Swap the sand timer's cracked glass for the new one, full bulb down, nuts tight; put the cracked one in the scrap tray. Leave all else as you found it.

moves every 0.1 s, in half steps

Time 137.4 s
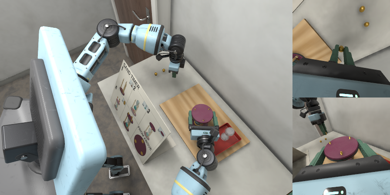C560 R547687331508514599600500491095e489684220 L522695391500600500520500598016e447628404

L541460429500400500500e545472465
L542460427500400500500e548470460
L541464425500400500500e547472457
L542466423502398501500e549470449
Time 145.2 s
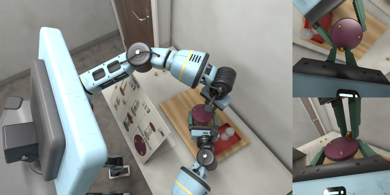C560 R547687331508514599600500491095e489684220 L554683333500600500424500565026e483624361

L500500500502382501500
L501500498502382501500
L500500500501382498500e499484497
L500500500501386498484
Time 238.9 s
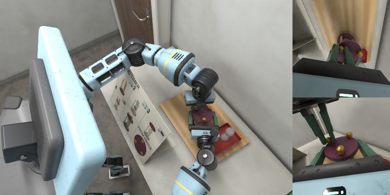C560 R547687331508514599600501492095e488684221 L538683333500600500600500497016e476633378

L498500499499614502500
L500500500499612502500
L500500500499612502500
L500500500500614500500
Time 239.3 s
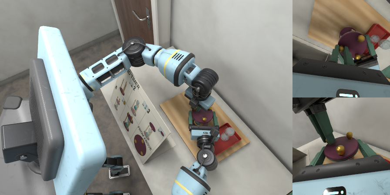C560 R547687331508514599600501492095e488684221 L538683333500600500563500422016e476633377

L500500500500614500500
L497500501499612502500
L500500500499612502500e501496498
L500500500499610502500
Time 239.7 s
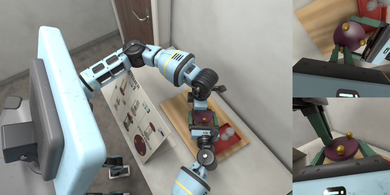C560 R547687331508514599600501492095e488684221 L538683333500600500493500400016e476634378

L500500500500576500500
hold
hold
L498500499500500500500
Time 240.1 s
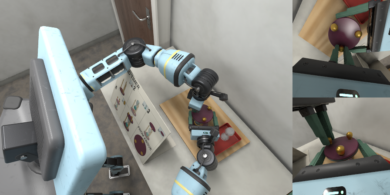C560 R547687331508514599600501491095e488684221 L538683333500600500451500413016e476634378

L498500499500498500510
L500500500500462500500
L500500500500416500500
L500500500500392500500
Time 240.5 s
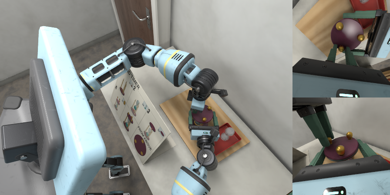C560 R547687331508514599600501491095e488684221 L538683333500600500480500402026e476634378

L500500500500388500500
L500500500500388500500
L500500500500386500500e501490498
L500500500500386500500
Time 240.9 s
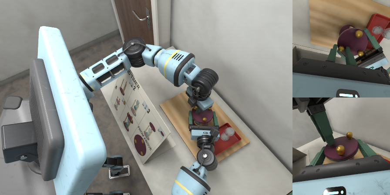C560 R547687331508514599600501491095e488684221 L538683333499600500552500415026e476633378

L500500500501388498500
L500500500503388499500
L500500500500386500500
L500500500500388500500e497490501
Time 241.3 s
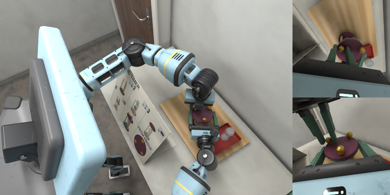C560 R547687331508514599600501491095e488684221 L538683333500600500600500495026e476633378

L500500500500388500500
L500498500500390500500
L500502500500388500500
L500500500501386498500
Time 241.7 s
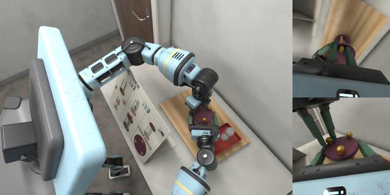C560 R547687331508514599600501491095e488684221 L538683333500600499569501572026e475631378

L500500500502388501500
L500500500502388501500e499488497
L500500500500386500500
L500498500501388498500
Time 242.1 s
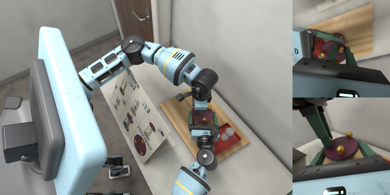C560 R547687331508514599600501491095e489684221 L538683333500600500491500600026e475629378

L499500502500388500500
L500500500500388500500
L500500500502386501500e500488496
L500500500502386501500
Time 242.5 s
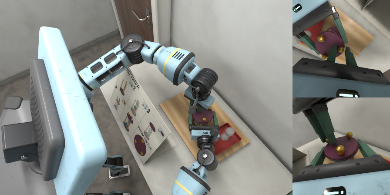C560 R547687331508514599600501491095e488684221 L538683333500600500419500558026e475628377

L501500498501388498500
L498502499500386500500
L500500500500392500484
L500500500500426500500
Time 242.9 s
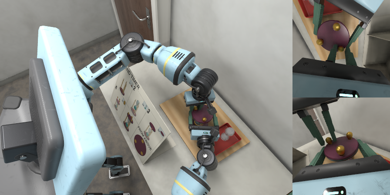C560 R547687331508514599600501491095e488684221 L538683333500600500403500477019e475627377

L500500500500470500500
hold
L498500499500504500500
L498500499500538500500e500498500
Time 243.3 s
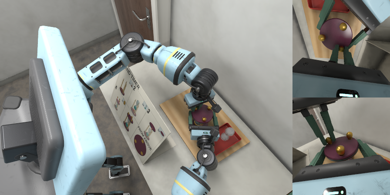C560 R547687331508514599600501492095e488684221 L538683333500600500406500465016e475627377

L498500499500582500490
L500500500500606500500
L500500500499612502500
L498500499499610502500
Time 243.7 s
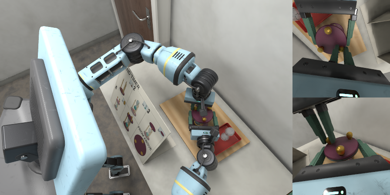C560 R547687331508514599600501491095e488684221 L538683333500600500407500536016e475628377

L498500499500608500500e499502502
L498498499500610500500
L498498499499610502500
L500498500499610502500
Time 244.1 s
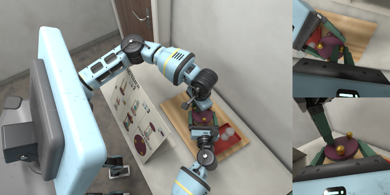C560 R546687331508514599600501492095e488684221 L538683333500600500464500593016e475629377

L500500500500610500500
L498500499500610500500
L498498499499610502500e496500503
L498498499499610502500
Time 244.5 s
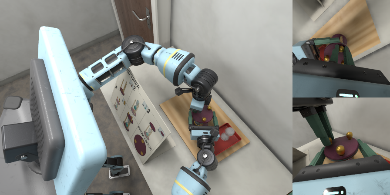C560 R546687331508514599600501492095e488684221 L538683333500600500545500590016e475631378

L498498499499610502500
L498498499499608502500
L500500500499610502500
L498500499499612502500
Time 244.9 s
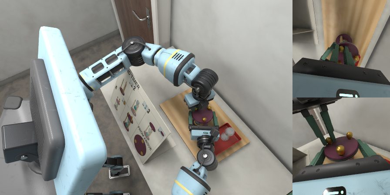C560 R547687331508514599600501492095e488684221 L538683333500600500596500527016e476632378

L497500501499610502500e500500500
L497498501499610502500
L500498500499610502500
L500500500499598502500
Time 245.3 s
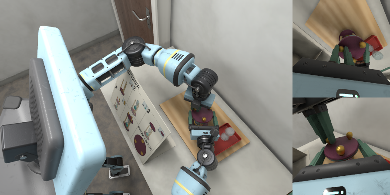C560 R547687331508514599600501492095e488684221 L538683333500600500584500446016e476633378

L498500499499582502500
L498498499499574502500
L498498499500574500500
L498498499500574500500
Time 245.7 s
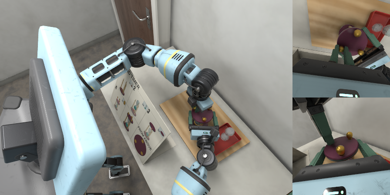C560 R547687331508514599600501491095e488684221 L538683333500600500540500408016e476634378

L498498499500574500500e500496500
L500498500499574502500
L500498500499574502500
L498498499500574500500
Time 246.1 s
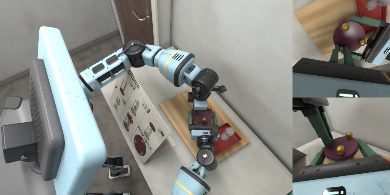C560 R547687331509514599600501491095e488684220 L538683333500600500485500401016e476634378

L498498499500572500500
L498498499500550500500
hold
hold
